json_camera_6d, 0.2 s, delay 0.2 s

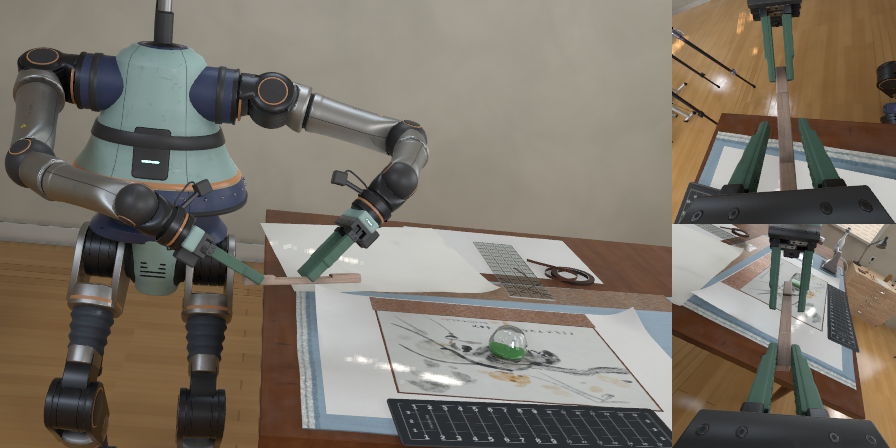R -138 87 1394, 79 52 33, 34 8 -94, 18. L -45 83 1426, -69 70 -19, -34 -8 93, 39. Camera 669, 12 -94 -31
{"right": {"position": [-0.138, 0.087, 1.394], "rotation": [0.512, -0.851, 0.117, 0.344, 0.078, -0.936], "gripper": 0.018}, "left": {"position": [-0.045, 0.083, 1.426], "rotation": [-0.637, -0.711, -0.299, -0.345, -0.084, 0.935], "gripper": 0.039}}

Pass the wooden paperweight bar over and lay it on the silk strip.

{"right": {"position": [-0.138, 0.087, 1.394], "rotation": [0.511, -0.852, 0.117, 0.344, 0.078, -0.936], "gripper": 0.000}, "left": {"position": [-0.047, 0.086, 1.426], "rotation": [-0.637, -0.710, -0.299, -0.346, -0.084, 0.935], "gripper": 0.000}}
